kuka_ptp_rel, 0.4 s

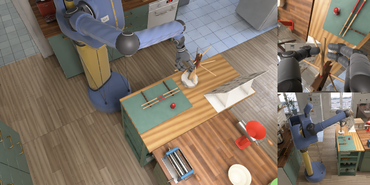R joints 111 13 -110 103 -72 -12 3, 837 56 1183, 47 -3 -88, -88 8 -47, 19, tips 0 -22 158, 15 20 160, -15 20 160. Torso joints 839. Base. Camera 1076 -909 2419, -28 42 -86, 80 60 3

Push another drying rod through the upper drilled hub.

PTP_REL {A1 5.54, A2 -0.30, A3 -1.99, A4 3.57, A5 1.42, A6 3.88, A7 3.39}
GRIP(18.8)
SET_middle({middle_x 0.0, middle_y -0.5, middle_z -1.0})
